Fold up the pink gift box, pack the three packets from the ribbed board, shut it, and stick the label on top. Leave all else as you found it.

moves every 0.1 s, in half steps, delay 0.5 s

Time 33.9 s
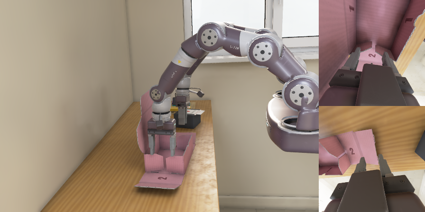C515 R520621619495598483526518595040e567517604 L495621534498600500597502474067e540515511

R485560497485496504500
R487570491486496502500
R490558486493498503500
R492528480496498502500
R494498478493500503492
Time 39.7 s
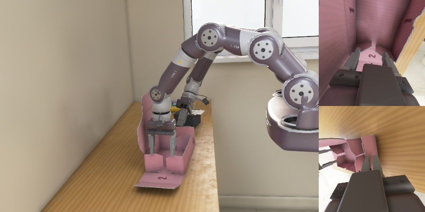C515 R515620608464579451520558579024e571520612 L495621535498600500596502473067e540515511

R483498434513496492500
R485506425519494487497
R483522421522492479500
R485538425525492476500 L503526495
R494502498500500500500 L494504498500500500500
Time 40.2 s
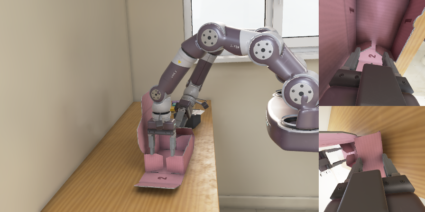C515 R512620595461572443518567572060e569521607 L495621535498600500596502473067e540515511

R499498519489502509500
hold
hold
hold
hold
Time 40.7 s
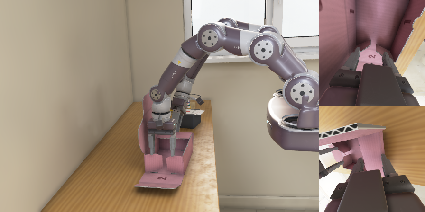C515 R509616582475589461522544587054e565512592 L495621535498600500596502473067e539515511

hold
hold
hold
R505488503498500499503 L503510500
R511476513500500500505 L503514500
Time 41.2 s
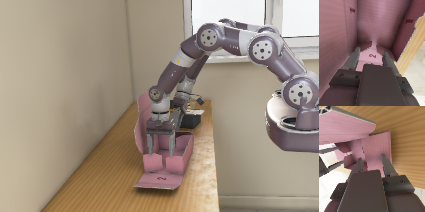C515 R508616585470585456521551584055e567512595 L494621534497600500596502474068e540514511

R516466529 L503518500
R520464544501500498500 L503524500
R522472570504500498500
R522484592507500497500 L503524500
R524494603507500497500
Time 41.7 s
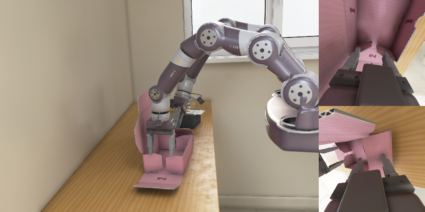C515 R509614586470585456521551583060e567512595 L494621534497600500596503474068e540514511

R523496602508500496503
R518498584
R513498561505500496500 L501524498501500496500
R507500532
L502524497
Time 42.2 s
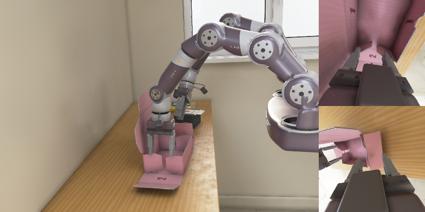C515 R515607603470586458521548585060e573507602 L494621534496600500596503474067e540515511

hold
hold
R491530479490504510503
R484560457480508520507
R481576447478510524500
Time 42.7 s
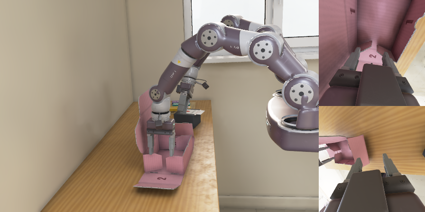C515 R519607619472588461522545586063e576509610 L494621535497600500596503474067e540515511

R482570450478510524504
R485550452477506515500
R487530456476502510500
R487514453478502506500
R487508449481502506490
R486504448484502506500
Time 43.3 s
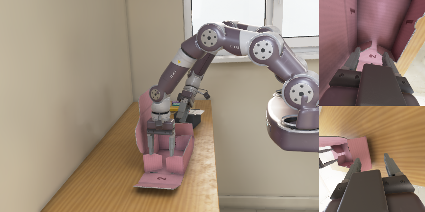C515 R517617612461580454520556580070e574517612 L494621535497600500596503474067e540515511

R486502451487500505495
R489490457496500502500
R491482464506500499500
R492476467516498494500
R490480469520496492500
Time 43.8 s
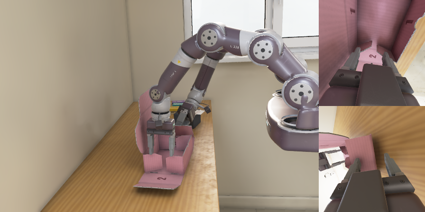C515 R514624602453567442517571568071e570527613 L494621535497600500596503474067e540515511

R492486480515498493500
hold
hold
hold
R498500499
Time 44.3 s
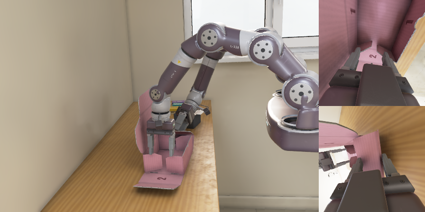C515 R511622591451564440516574566059e568524606 L494621535496600500596503474067e540515511

hold
R500502500
hold
hold
hold
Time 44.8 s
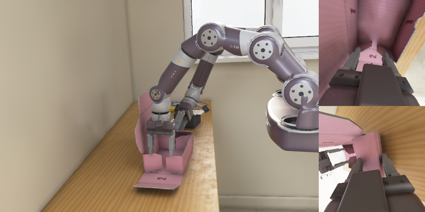C515 R510620588455570445518567572059e568520603 L494621535496600500596504474067e540515511

R494498481511494491497
R490496463523490482500
R486500451528490478500
R486508451532490476500
R490520466535490471500
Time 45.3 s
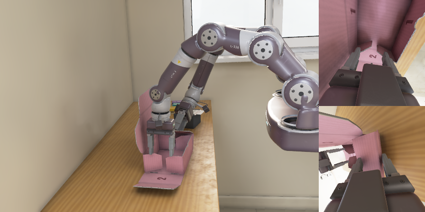C515 R511620588455570445518567572059e568520603 L494621535496600500596504474067e540515511

R493530483538492468493
R493538495543494471500
R490544500547498479493
R484542508549500493500
R479538512549502508495
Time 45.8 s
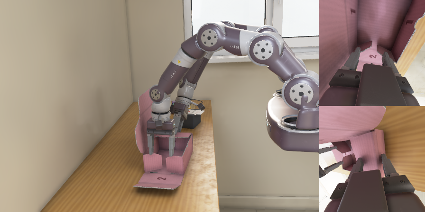C515 R508621579473587459521547586056e564515593 L494621535496600500596504474067e540515511

R473526520544502521496
R469516522534500532500
R472508519525496537500
R475502514518496540500
R482498512512496538500
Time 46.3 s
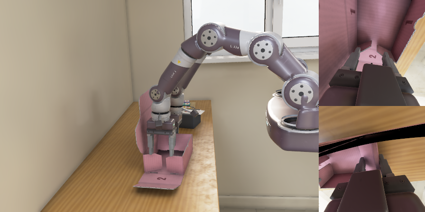C515 R507630580490599497523505597038e556518579 L494621535497600500596503474067e540515511

R485496511510496534486
R493504510508498523500
R499514504
R502520504
R502524504
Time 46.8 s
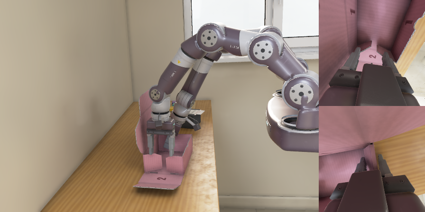C515 R501633585462590520524488596039e560523573 L494621535497600500596503474067e540515511

R502524504502500497500
R502520504502500497490
R504516505502502497490
R503518502502500497490
R503518500502500497491
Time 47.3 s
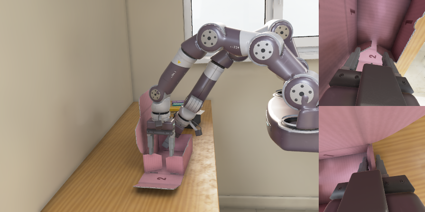C515 R499633586449583522524489596025e572531572 L494621535497600500596503474067e540515511

hold
hold
R503522500505502496497
R502526501
R502530501
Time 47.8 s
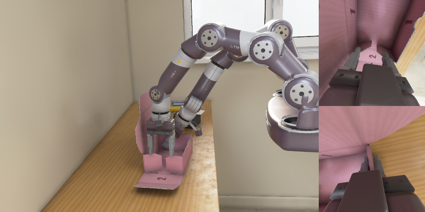C515 R499634586449583522524489597017e572532573 L494621535497600500596503474067e540515511

R502532501505500496509
R503536502
R502536501506502499509
R502536501
R500534503
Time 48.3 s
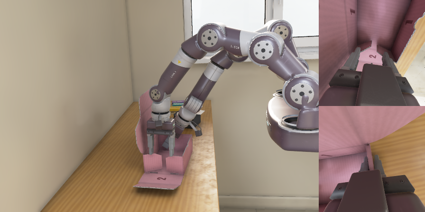C515 R499634586449583521523490597017e572532573 L494621535497600500596503474067e540515511

hold
hold
hold
hold
R499520502505502503510 L506508485499498494504
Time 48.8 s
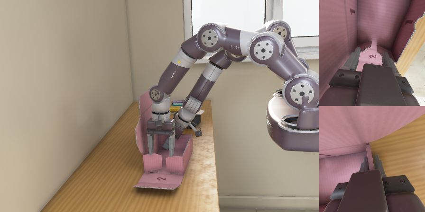C515 R499635586451585521523489597018e570532573 L494621535497600500596503474067e539515511

R500506500505502503520 L510490473500494493507
R498494499 L512476467500492493500
R498482499504500505500 L508464469502488497494
R504480498500500497500 L506470465501476498500
R512484497495502487500 L501486457498458499486
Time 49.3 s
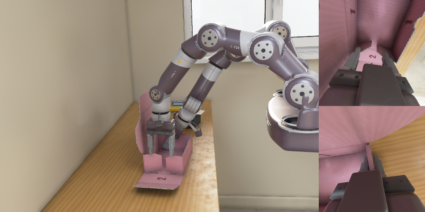C515 R499635586451585521523489597023e570532573 L494621535497600500596503474068e540515511

R516488494491504479500 L496494443498438499500
R517488493489504475500 L494496432498426499492
R520486492488502472500 L492496428498422499500
R523486495487502471497 L493498431501422498496
R525490496485502472500 L490508439505422493500
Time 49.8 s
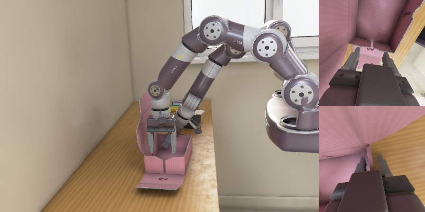C515 R499632586452585522523488597038e571528573 L496616527501600501599499485068e542509506

R525492493485502472500 L484516444509422491496
R522492494485502472496 L478522448513420489500
R519490494485500472495 L476524451513422489500
R516492494486500478500 L479522458511432491500
R512494497490500483470 L484516467507448493500
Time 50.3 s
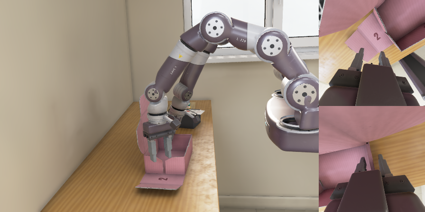C515 R504628584475596513524493597035e558515575 L493615508502600502585497553047e540507496

R510496500495500489500 L491508481505470496500
R506498502498500496500 L499502494503488500497
R504500501
hold
hold
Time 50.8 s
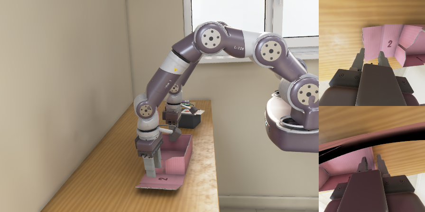C515 R508626583497600501524500597016e556515578 L487621496506599516532483593043e534513485

hold
hold
R503500502
R505500503 L503500502
hold
hold
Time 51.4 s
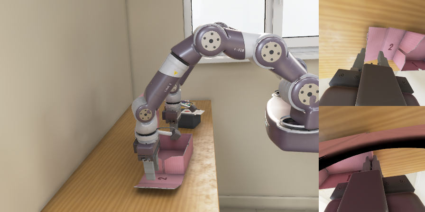C515 R509625583499600500524500597008e555515579 L486621494505598518523481595040e533515482

R504498501 L502498501
hold
L502506501
L506534499508500499500
L510560500514498498500
L509566504510498500500
L508550513504500501500
L508516520504500501500
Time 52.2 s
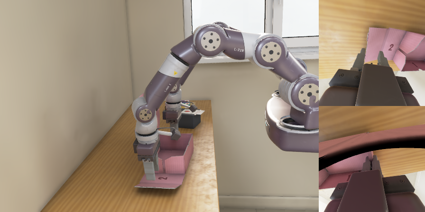C515 R509625583500600500524500597008e556515579 L486622495505598518523481595040e533515483

L508486523510500500492
L508468523521500495500
L510464524530500492481
L508468523527500493500
L506478522521500495486
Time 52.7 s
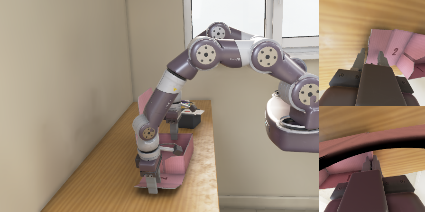C515 R509625583500600500524500597008e556515579 L488634496507597525523475594040e529524481

L505488513
hold
hold
L503494502496500502500
L504480505489500505500
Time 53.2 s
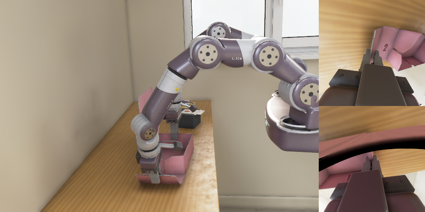C515 R509625583500600500524500597008e556515579 L489628501510591541521458588014e529523479

L505466513479500505500
L509452526470502508500
L510442537463502510500
L514440549459502510500
L515444558459500510500
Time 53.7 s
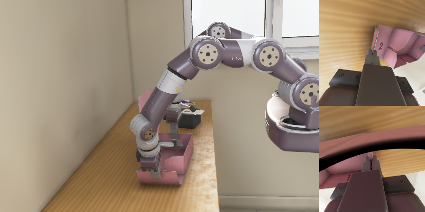C515 R509625583499600500524501597008e556515579 L490627503511588545520453586002e530522478

L517452566459500510500
L519462570459500510500
L519474570460500511500
L516484560467502508512
L509492536481502506500
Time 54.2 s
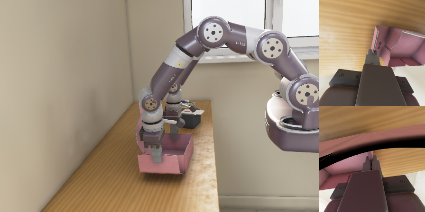C515 R509625583499600501524500597009e556515579 L491615510505598517523482596002e538508491

L503496512
L503498500502500501500
L502494497508500499500
L501478491519500494500
L498466479533500492495
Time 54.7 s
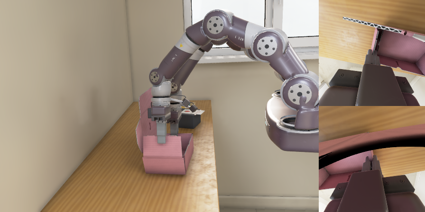C515 R509625583499600500523500597008e556515579 L495606527496598481523519596010e546506511

L493470458541500490500
L490484439543500489500
L485498425541500490500
L483506421540500492492
L485510428535500493500
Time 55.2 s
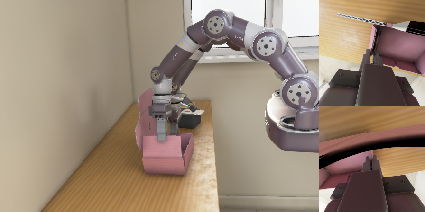C515 R509625583500600500524500597008e556515579 L496604528497599484523516596014e546504510

L490506446526500494500
L495502472
L500500493
hold
L503498502500500500500
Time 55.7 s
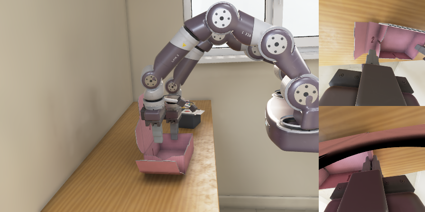C515 R509625583500600500524500597008e556515579 L492601512505598521522478595000e543501490

hold
hold
L498516482507498507511
L494536464514494515528
L491550447518490520500
